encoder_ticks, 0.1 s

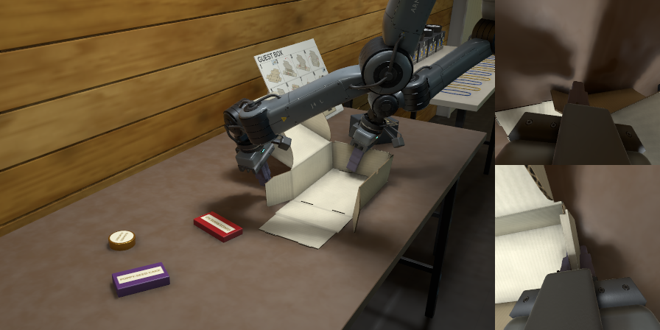R joints -9 15 -55 87 27 -57 33, 277 -69 30, 31 -1 -95, -2 -100 0, 13. L joints 10 -6 27 60 -50 -77 21, 413 198 50, -8 -40 -91, -2 -91 41, 0. Torso joints 652. Base. Camera -185 1243 611, 49 -78 -39, -85 -53 1
1942,2220,1425,3036,2350,1404,2429,13,2165,1985,2359,2734,1476,1168,2290,0,652,0,0,2048

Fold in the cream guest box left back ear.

1941,2220,1427,3036,2347,1407,2430,8,2112,1988,2346,2793,1471,1170,2297,0,652,0,0,2048
